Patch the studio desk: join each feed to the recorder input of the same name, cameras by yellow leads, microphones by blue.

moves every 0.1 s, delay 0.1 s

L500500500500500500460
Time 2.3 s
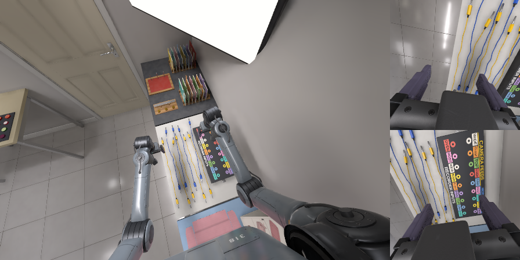C567 R521688325500600500595500532094e559648244 L439708297500600500595500531094e450648207 E482567

R501504493500498499500 L494496498502500503460
R503511482500495499500 L484490494504500508460
R505518469499492498500 L478484487507500513500
R505521460499489498500 L479477482510501516460
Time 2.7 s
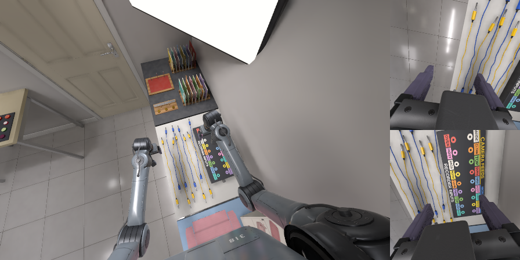C567 R522691319501600500593499536094e561649241 L434705295492600504595507532077e447649204 E482567

R505521453499487498500 L491475473511504515460
R504521449498487498500 L505476464511507513467
R504519447497487499500 L515482460509508509500
R503516447497486500500 L518488461506507504500
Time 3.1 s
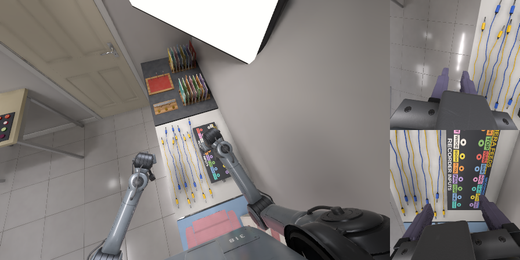C567 R524700298505600498584497553094e569651226 L433695282472593522594522527023e425646185 E482567

R502513446497486500500 L518492467503506501500
R502510445497487501500 L515495475501504500500
R501507444496487502500 L509497485501502500500
R501505443496487502500
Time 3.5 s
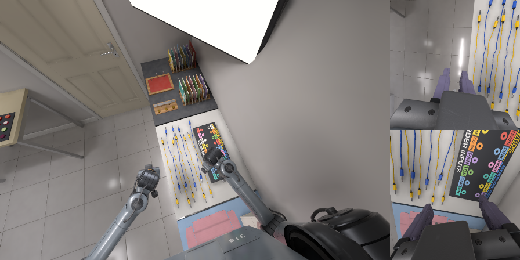C567 R525705274504600495572501570094e579649209 L440691269471592529595523521023e410639176 E482567

R500501444496487503500
R500498444495488504500
R499496443495488504500
R498493443495488505500
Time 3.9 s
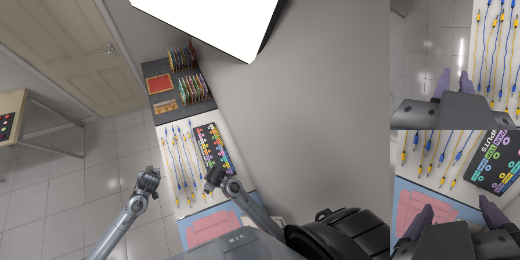C567 R525706249501599489556509582094e588644194 L440691268472591529595523521023e408638175 E482567

R499489444494489505500
R498486444494489506500
R499485448495490506500
R499484453495491506500
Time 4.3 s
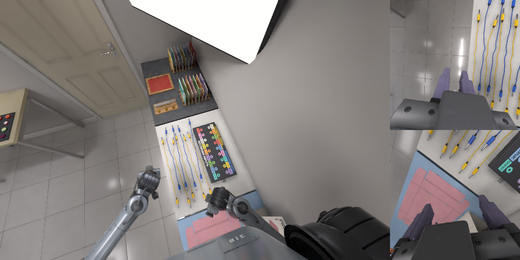C567 R524700224495598481540519590094e597635182 L440691268472591529595523521023e408638175 E482567

R499485462495493505500 L500500500
R498488470496495504500
R499492481497497502500
hold
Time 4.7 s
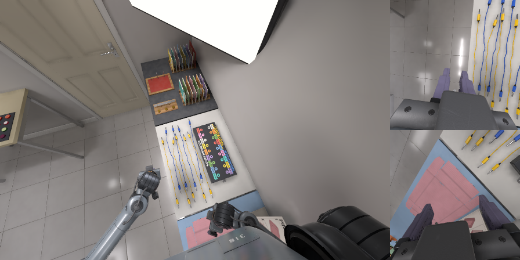C567 R524694209491596474530527592094e603627176 L440691268472591529595523521023e408638175 E482567

hold
R500500500500500500500
R500500500
hold
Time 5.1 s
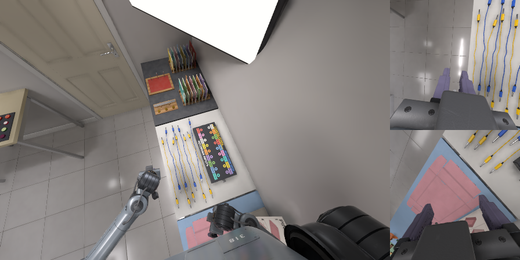C567 R524694208491596474529528591094e603626175 L440691268472591529595523521023e408638175 E482567

B500500498
B500500493
B500500486
B500500478
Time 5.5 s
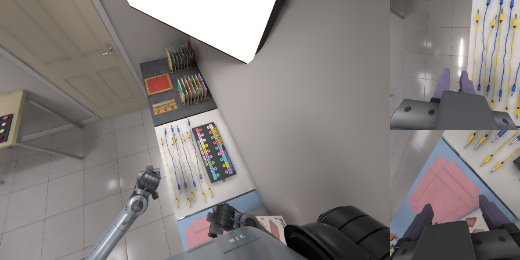C567 R524694208491596474530528591094e603627175 L440691268472591529595523520023e408638175 E482567

B500500471
B501499464
B501499457
B500500451
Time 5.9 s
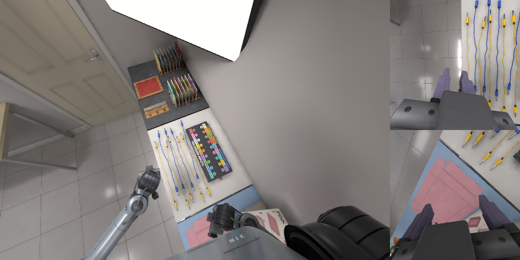C566 R525694210491596474530528591094e604627177 L441692271472591529595523520023e409638176 E482567

B500500446
B500499441
B501499436
B501499431
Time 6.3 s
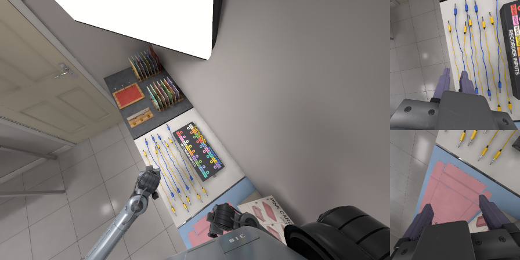C567 R524694212490596474532528591094e603627178 L442692274472591530596523518023e408638180 E482567

B501500428
B500500424
B500499422
B501499419
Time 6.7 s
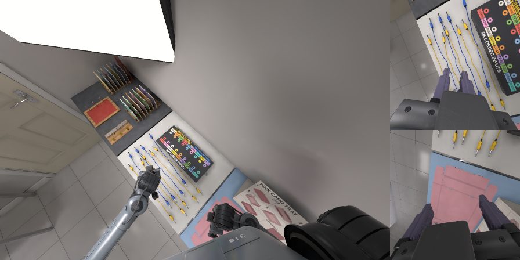C567 R522696207490596474532528590094e601628173 L440693269472591530596523518023e406639175 E482567

B501499418
B501499417
B501499418
B501499418
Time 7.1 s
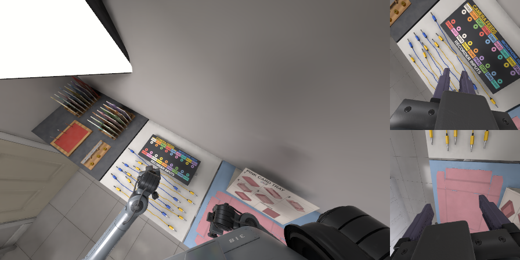C567 R521693215490596474532528590094e600626182 L439691278472591530596523518023e404637183 E482567

B500499420
B500499421
B501499423
B501500426
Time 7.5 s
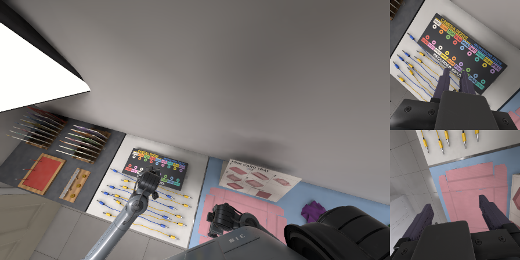C567 R521694209490596474532528590094e600627176 L439692272472591530596523518023e405638177 E482567

B500500431
B500499435
B501499439
B501499444
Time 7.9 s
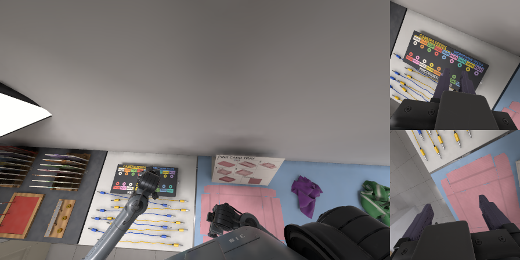C567 R520695210490596474533528590094e597628173 L438693274473591530596523516023e402639183 E482567

B500500450
B500500457
B500500463
B500499469
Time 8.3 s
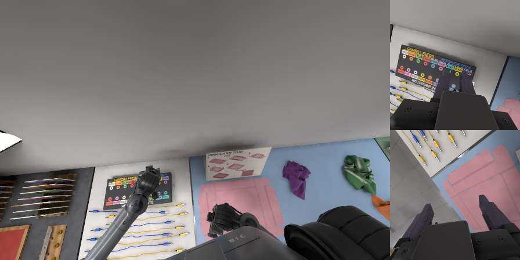C565 R521692214491596474529528591094e601625182 L438690274471591529595523521023e406636180 E482567

B500500476
B501500484
B501500491
hold
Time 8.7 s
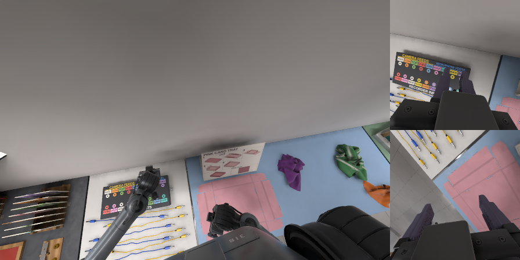C567 R525694215491596474529528591094e604627181 L441691275471591529595523521023e409638182 E482567

hold
hold
hold
hold
R500503500e500503500 L500504500e500504500
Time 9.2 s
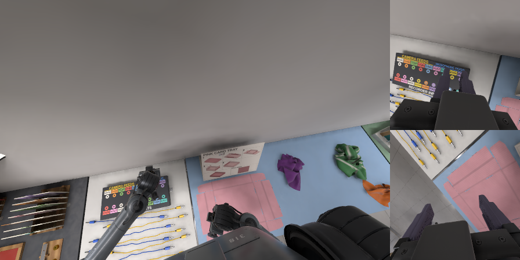C567 R525694215491596474529528592094e604627181 L441692274471591529595523521023e409638181 E482567

R500511500e500511500 L500511500e500511500
R500519500e500518500 L500518500e500518500
R500524500e500521501 L500523500e500521500
R500525500e500522501 L500526500e500521500
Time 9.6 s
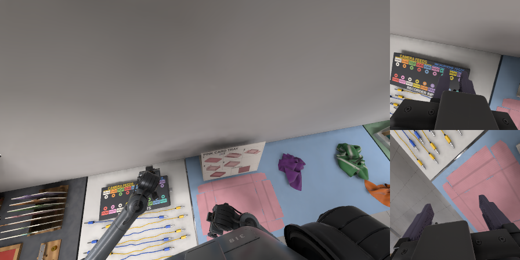C566 R524697210491596474529528591094e603629176 L440695269472591529595523521023e408641177 E482567

R500523500e500521500 L500523500e500521500
R500521500e500521500 L500520500e500520500
R500520500e500520500 L500520500e500520500
R500517500e500519499 L500517500e500520500
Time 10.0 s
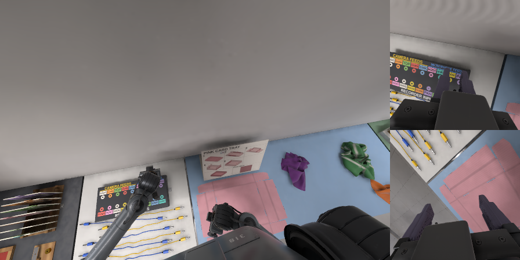C567 R522699209491596474529528591094e602632176 L439697269472591529595523521023e407643177 E482567

R500510500e500516498 L500510500e500517500
hold
L500500500
hold
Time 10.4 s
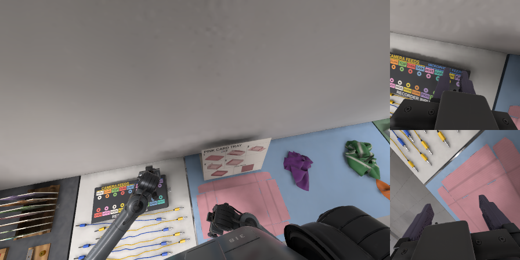C566 R522694211491596474529528591094e602627177 L438691271472591529595523521023e406638179 E482567

hold
hold
E506500
E525500
E553501
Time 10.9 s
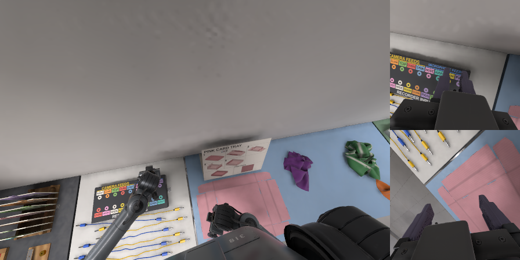C567 R522692212491596474530528591094e601625178 L439689273472591529595523520023e406636180 E482567

E585502
E614502
E636502
E650502
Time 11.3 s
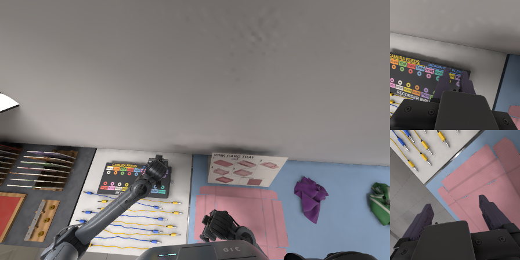C566 R512694208484596477552528581094e581627156 L447692287480591535597523496023e392638206 E500567

E655503
E651503
E637502
E614502
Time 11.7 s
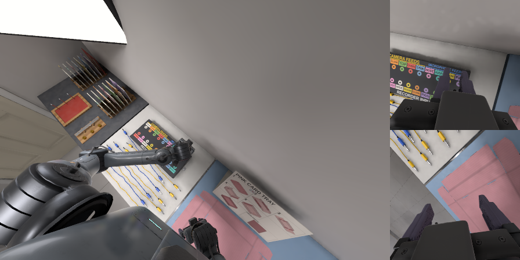C567 R496693203474596491590528534094e520626121 L491690306505591540576523439023e399637274 E542568

E585501
E551501
hold
hold
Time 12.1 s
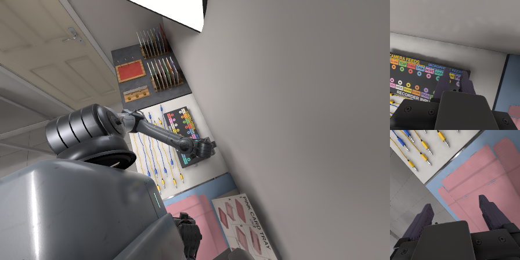C568 R480694210472596504595528490094e463627125 L522691304523591534540523411023e425638316 E562568

hold
hold
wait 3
L500501500
L501503500499499498500
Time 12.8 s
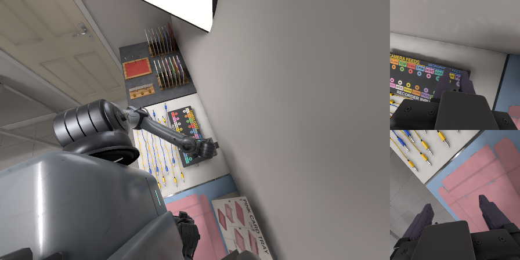C568 R479694211473596505595528485094e457627127 L525691303524591532535523409023e429638320 E564568

L502506501498497496500
L502509501498496494500
L502512500497495493500e494495506
L502514500494493491500e491495505
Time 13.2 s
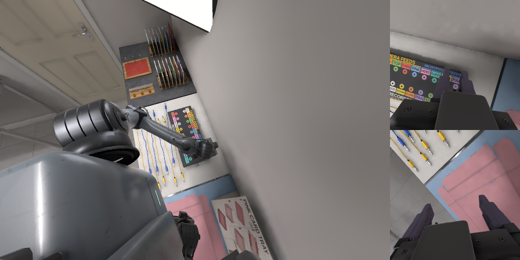C568 R479694211473596505595528485094e457627127 L526695303529590531540518410023e428637321 E564568

L501517497492492490500e489494504
L498520496490492489500e489493505
L496522493487491489500e488492507
L493524491484490490500e488491507
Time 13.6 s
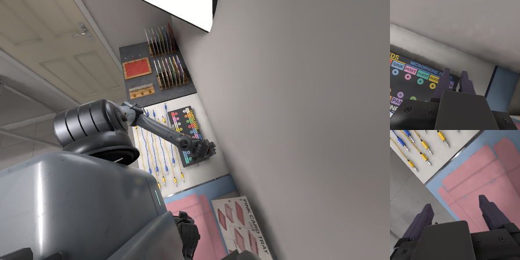C568 R479694211473596505595528485094e457627127 L526703301540589524553499415023e424634323 E564568

L489525488481489491500e487490507
L483526485478489493500e487489508
L478525483475488495500e487488509
L473523483472487498500e488487509
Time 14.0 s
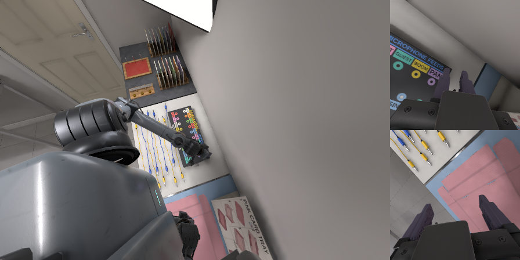C568 R479694211473596505595528485094e457627127 L520714296548587505564468430023e419630326 E564568

L467522481470486502500e488486509
L463518481470486505500e489487509
L461515481470485507500e490487509
L459511483470485510500e491487509
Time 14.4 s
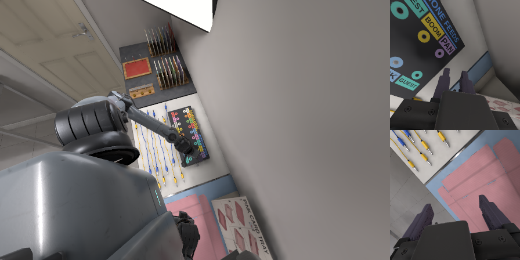C568 R479694211473596505595528485094e457627127 L506723287548585477577447465023e413625330 E564568

L458507485471485513500e492487508
L459503487473486514500e493488507
L460500488475487515500e494489506
L464497491478488515500e495490506
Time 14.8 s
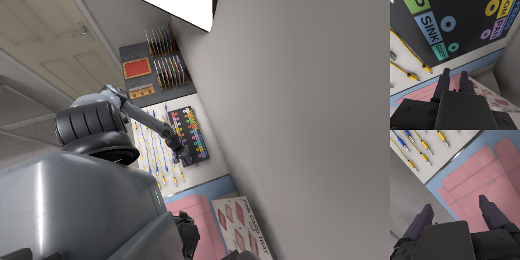C568 R479694211472596505595528485094e457627127 L487725280540577451590457505023e409619333 E564568

L469496493481489514500e496491505
L473496495484491513500e497493504
L479495496487493511500e498495503
L485496498490495508500e498496502
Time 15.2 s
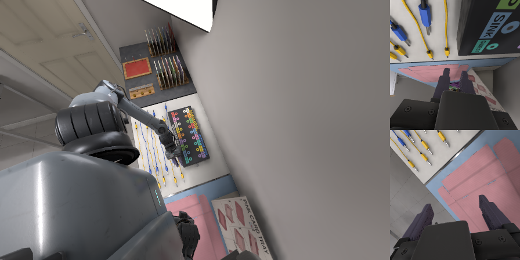C568 R479694211473596505595528485094e457627127 L474724277534570437594481529023e407615336 E564568

L490497499494497506500e499497502
L495499500497498503500
hold
hold
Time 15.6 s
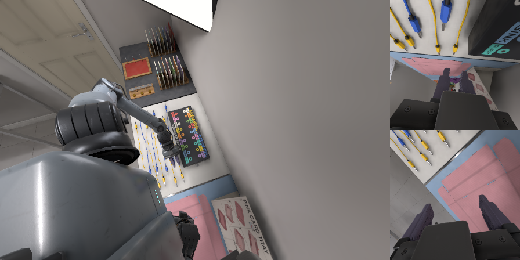C568 R479694211473596505595528485094e457627127 L470722277532566433593490535023e406613336 E564568

hold
L504509492501501500500
L507518485501502500500
L509523480
L509525481500501500500
